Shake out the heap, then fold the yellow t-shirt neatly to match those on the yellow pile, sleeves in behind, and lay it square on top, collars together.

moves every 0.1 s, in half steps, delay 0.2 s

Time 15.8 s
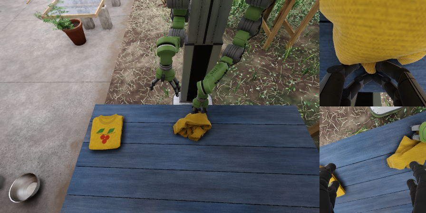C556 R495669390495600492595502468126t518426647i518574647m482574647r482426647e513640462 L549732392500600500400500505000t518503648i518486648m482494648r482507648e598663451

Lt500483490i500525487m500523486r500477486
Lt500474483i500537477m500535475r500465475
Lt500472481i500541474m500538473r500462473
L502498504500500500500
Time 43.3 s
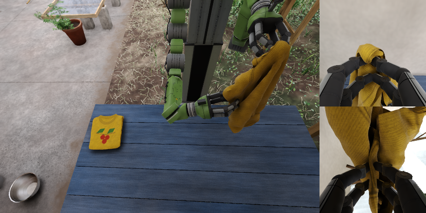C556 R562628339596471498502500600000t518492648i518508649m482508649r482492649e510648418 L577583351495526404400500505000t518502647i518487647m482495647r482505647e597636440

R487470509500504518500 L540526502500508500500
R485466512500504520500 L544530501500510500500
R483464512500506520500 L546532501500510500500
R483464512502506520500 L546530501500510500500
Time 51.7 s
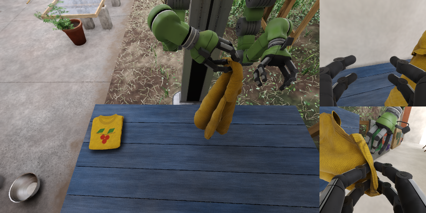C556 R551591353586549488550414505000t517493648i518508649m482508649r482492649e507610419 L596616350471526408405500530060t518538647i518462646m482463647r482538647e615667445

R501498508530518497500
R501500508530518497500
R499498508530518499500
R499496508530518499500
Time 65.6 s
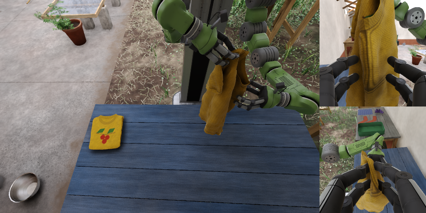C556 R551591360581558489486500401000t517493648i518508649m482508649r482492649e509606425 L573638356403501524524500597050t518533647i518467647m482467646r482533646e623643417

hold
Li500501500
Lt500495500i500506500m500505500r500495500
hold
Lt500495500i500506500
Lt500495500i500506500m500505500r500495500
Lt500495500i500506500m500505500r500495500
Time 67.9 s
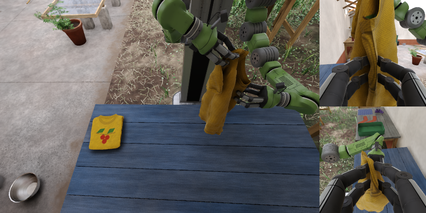C556 R551591360581558489486500401000t517493648i518508649m482508649r482492649e509605425 L573638356403501524524500597000t518509648i518493648m482489646r482511646e623643417

Lm500505500r500495500
Lm500505500r500495500
Lm500506500r500494500
Lm500508499r500493499
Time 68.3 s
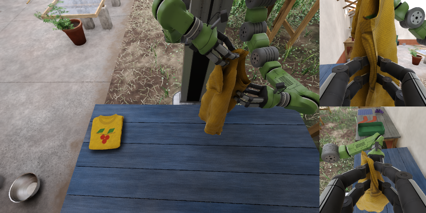C556 R551591360581558489486500401000t517493648i518508649m482508649r482492649e509605425 L573638356403501524524500597001t518509648i518492648m482492648r482509648e623643417

Lt500498499i500503499r500491498
Lt500491496i500512494m500514493r500486493
Lt500481490i500526485m500528483r500472483
Lt500473484i500537475m500539472r500460472
Lt500471483i500539473m500541470r500458471
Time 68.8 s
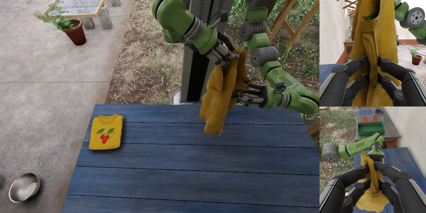C556 R551591360581558489486500401000t517493648i518508649m482508649r482492649e509605425 L573638356403501524524500597000t518509647i518493647m482492649r482509649e623643417

Lr500459471
Lt500472483
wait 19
R498500502496502502500 L504492504500498498500
R496500502492502505500 L508486503500494496500
R494500503489502507500e499516490 L514476502499490494500e502498504
R492502501485502510500 L518468502499488494500e509496509
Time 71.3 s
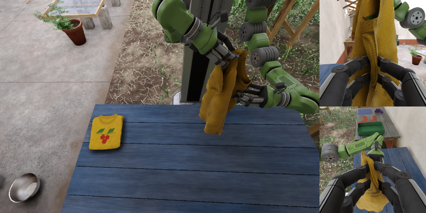C556 R551592360580558487486498401000t517493648i518508649m482508649r482492649e509606425 L573637356403502523523500597000t518508647i518493647m482493648r482509648e623643418

R490504499481504510500 L522464500499486492500
R490502499479504512500 L524460499499484492500
R490504499479504514500 L524458501499482492500
R490504501479504514500 L524458501499482490500
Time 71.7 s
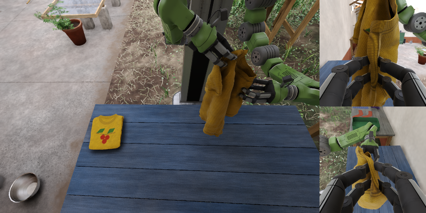C556 R549593359575562478484485402000t517493648i518508649m482508649r482492649e509610425 L578630355401508513513499599000t518508647i518493647m482493648r482509648e625642421

R490506501477504515500 L526456499499484490500
R490504499479504512500 L524458499497484490500
R492504499483504510500 L518468500493486489500
R494504499485504510500 L510476501486490485500
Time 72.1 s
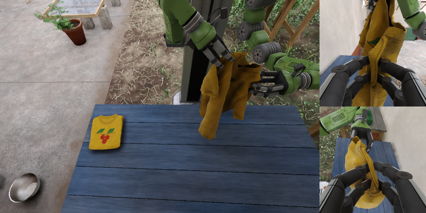C556 R547594358568565465484467407000t517493648i518508649m482508649r482493649e510615426 L583621354401516500500500600000t518508647i518493647m482493648r482509648e628640424

R494502501487502509500 L506480501484492484500
R494502501491502507500 L504482502482492482500
R494502501490502505500 L504484504482492482500
R494500503489502507500 L504484504482492482500
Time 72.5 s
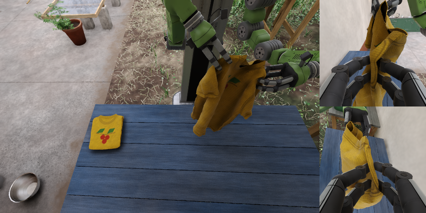C556 R545595357562566457485456411000t517493648i518508649m482508649r482493649e511618426 L586617353404526490492510599000t518508647i518492647m482493648r482509648e628638424

R494500503489502507500 L504482502482492482500
R494502501489502507500 L504482502482492482500
R494504501489502507500 L504484504482492482500
R494502501489502505500 L504484504482492482500
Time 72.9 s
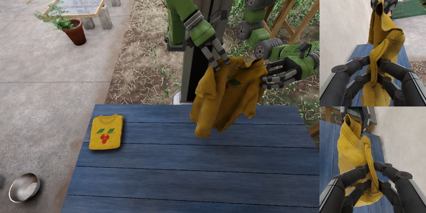C556 R544595356558565451486449415000t517493648i518508649m482508649r482493649e512621427 L587613353409537480489525596000t518508647i518492647m482493648r482509648e628637425

R494502501489502505500 L504484502482494484500
R494502503489502507500 L504482502482494484500
R496502502491502507500 L504482504482492482500i500540472
R496502500491502507500 L504484504482492482500
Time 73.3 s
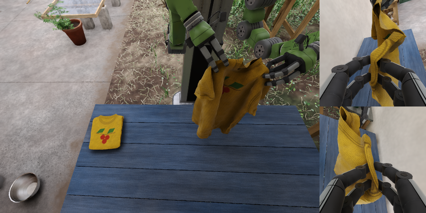C556 R543596356554563444487441420000t517493648i518508649m482508649r482493649e512625427 L589610352416545470488539591000t519507647i518492647m482493648r482509648e627636425

R494500501489502507500 L504484504482492482500
R494502501489502507500 L504484502482492482500
R494502501489502507500 L504484502482492482500
R494502501489502507500 L502484504482492482500
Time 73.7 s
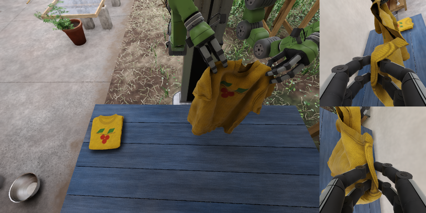C556 R542597355550561439489434425000t517493648i518508649m482508649r482493649e513628427 L590607352425551458489553584000t519507647i518492647m482493648r482509648e626635426

R494502501489502507500 L502484504482492482500
R494502503489502507500 L504484502484492484500
R496502502489502505500 L504484502482492484500
R496502500489502505500 L504484504482492482500
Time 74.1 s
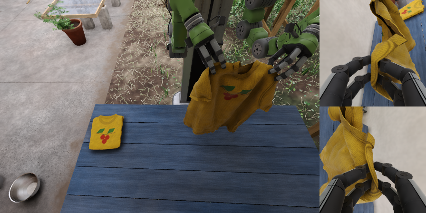C556 R540598354545559433492428431000t517493648i518508649m482508649r482493649e514632427 L591604351435554447492565575000t519507647i518492647m482493648r482509648e624635426

R494504501491502507500 L504486504482492482500
R494502501491502507500 L504484502482492482500
R494500501491502507500 L502486502484494484500
R496502500490502505500 L502488504486494485500
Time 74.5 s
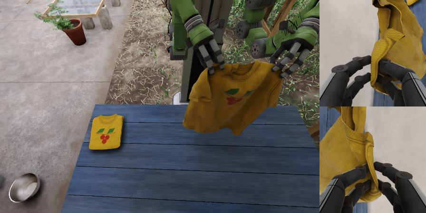C556 R539598354542555428495422437000t517493648i518508649m482508649r482493649e514636427 L592601351446554436497576565000t519507647i518492647m482493648r482508648e621636426

R498502502492502503500 L502490504489494489500
R498500502496502502500 L502492502493496493500
R498498502498500502500
Rt501530481
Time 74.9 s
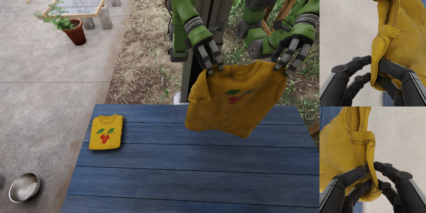C556 R538599353539552424497419442000t517493648i518508649m482508649r482493649e515638427 L593599351454552428502581558000t519507647i518492647m482493648r482508648e619637425

hold
hold
hold
R500498504
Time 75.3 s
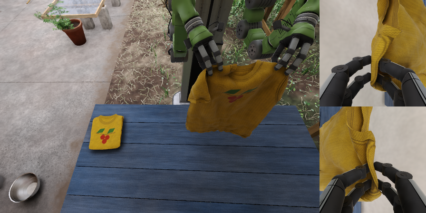C556 R538599353538552424497418442000t517493648i518508649m482508649r482493649e515638427 L593599350454552428503582558000t519507647i518492647m482493648r482508648e619637425

R501498506
hold
hold
hold
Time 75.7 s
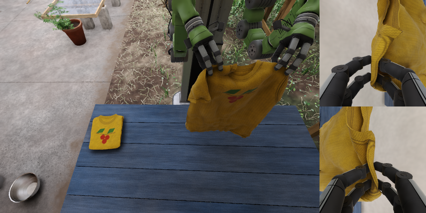C556 R538599353538552424497418442000t517493648i518508649m482508649r482493649e515638427 L593599350454552428503582558000t519507647i518492647m482493648r482508648e619637425

R498498502
hold
hold
hold
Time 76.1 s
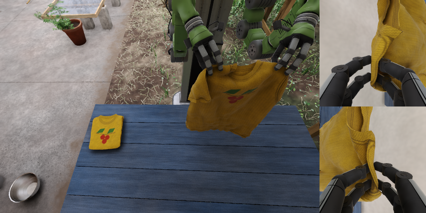C556 R538599353538552424497418442000t517493648i518508649m482508649r482493649e515638427 L593599350454552428503582558000t519507647i518492647m482493648r482508648e619637425

hold
hold
hold
hold
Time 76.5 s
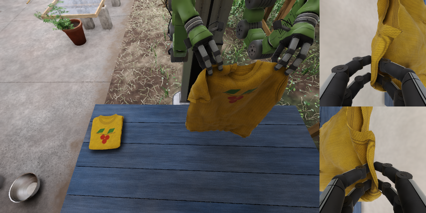C556 R538599353538552424497418442000t517493648i518508649m482508649r482493649e515638427 L593599350454552428503582558000t519507647i518492647m482493648r482508648e619637425

hold
R496460464 L500460466e503468453
R493426432 L501428434
R494446446 L500446446
R499496488 L500496486
R501570546 L501570546
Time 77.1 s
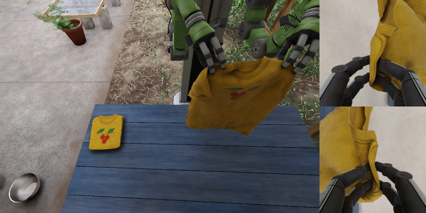C556 R537589345539553424497419442000t517493648i518508649m482508649r482493649e514628419 L593590342454553428503581558000t519507647i518492647m482493648r482508648e620627415

R504634592 L504634592496500500500
R503612582 L503612584
R500544538498500500500 L500544540
R499460472 L497460470
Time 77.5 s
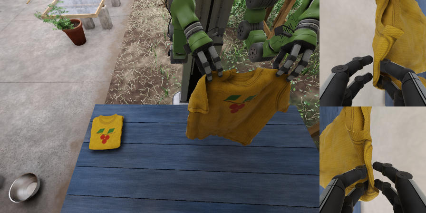C556 R538608354538552424497418442000t517493648i518508649m482508649r482493649e515647435 L594608351454552428502582557000t519507647i518492647m482493648r482508648e619647431

R497382416 L497382414
R496370412e496374394 L497370414e505376395
R497426456 L497426456e502432441
R500508516 L500508516
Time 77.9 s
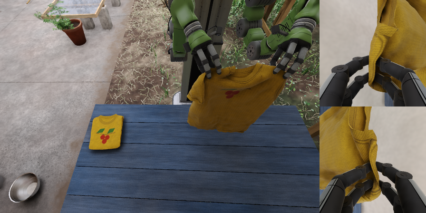C556 R538594347538552424497418443000t517493648i518508649m482508649r482493649e514630420 L593594344454552428503582557000t519507647i518492647m482493648r482508648e620630417

R503594578 L503594578
R503632602 L505632602
R503586568e501582568 L503586568
R501514508e500512500 L499514508
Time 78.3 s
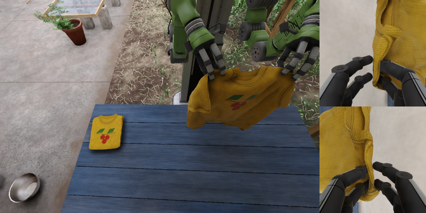C556 R538604351538552424497418443000t517493648i518508649m482508649r482493649e515645433 L594604348454552428503582557000t519507647i518492647m482493648r482508648e619645429

R497428438 L497428438
R495364402 L495364402
R496390430 L496390428e503396415
R498454482 L500456482e500464466
